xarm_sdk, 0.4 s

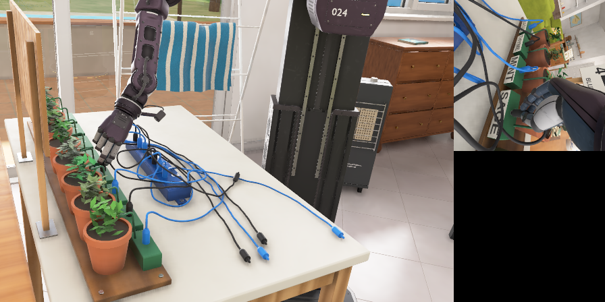R 274 -555 79, 2 -46 -89, 100 3 0, 1, tips 13 34 102, 20 46 104, 5 50 105, -8 34 54, -17 33 48. Base. Camera 1209 -298 536, -92 3 -40, -1 100 9
arm.set_servo_cartesian([274.5, -554.8, 78.9, 179.8, 27.4, 91.9])
arm.set_gripper_position(14)
arm.move_thumb(12.8, 34.2, 102.4)
arm.move_index(20.5, 46.0, 104.2)
arm.move_middle(5.3, 50.1, 104.8)
arm.move_ring(-8.0, 33.8, 53.5)
arm.move_little(-17.5, 32.8, 48.2)
base.move(0.0, 0.0, 0.0)

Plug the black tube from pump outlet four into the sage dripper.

arm.set_servo_cartesian([272.9, -553.9, 69.2, 180.1, 27.2, 92.0])
arm.set_gripper_position(0)
arm.move_thumb(19.1, 68.4, 79.6)
arm.move_index(15.4, 26.6, 94.5)
arm.move_middle(4.1, 30.4, 92.8)
arm.move_ring(-8.0, 33.8, 50.8)
arm.move_little(-17.3, 32.7, 45.8)
base.move(0.0, 0.2, 0.0)
